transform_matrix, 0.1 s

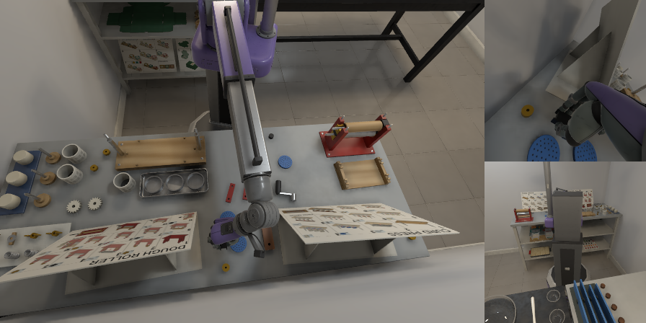R 830 152 916, 15 5 -99, 23 -97 -2, 18, tips 15 30 122, 23 63 123, 6 63 123, -8 28 66, -17 30 57. Base. Camera 905 173 1705, -44 -1 -90, -16 99 7
matrix: 0.962 0.228 0.152 0.830 0.223 -0.974 0.051 0.152 0.160 -0.015 -0.987 0.916; gripper: 0.018; thumb: 0.015 0.030 0.122; index: 0.023 0.063 0.123; middle: 0.006 0.063 0.123; ring: -0.008 0.028 0.066; little: -0.017 0.030 0.057
base: 0.000 0.000 0.000

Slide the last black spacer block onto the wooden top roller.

matrix: 0.926 0.373 0.053 0.801 0.367 -0.925 0.095 0.180 0.084 -0.069 -0.994 0.949; gripper: 0.003; thumb: 0.017 0.053 0.112; index: 0.021 0.050 0.119; middle: 0.006 0.052 0.118; ring: -0.008 0.028 0.064; little: -0.017 0.030 0.058
